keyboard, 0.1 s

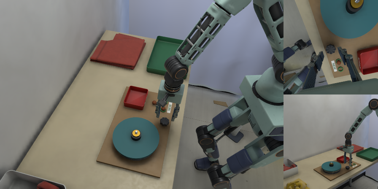R 148 813 601, 0 100 0, -97 0 25, 56. Base. Camera 900, 4 75 66, 100 -5 0

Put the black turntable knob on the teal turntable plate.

> f1
